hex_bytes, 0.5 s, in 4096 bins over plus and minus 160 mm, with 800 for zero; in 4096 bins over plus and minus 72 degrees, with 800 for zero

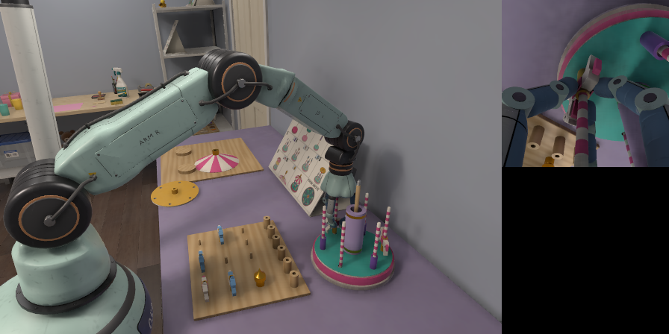R 210 529 756, -3 100 -3, 39 -2 -92, 17, tips 0 -17 147, 14 9 147, -13 9 147. Base. Camera 616, -2 42 91, 100 5 0

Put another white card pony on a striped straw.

800800804800800800CCC80078281186584680579A84D80A800800800
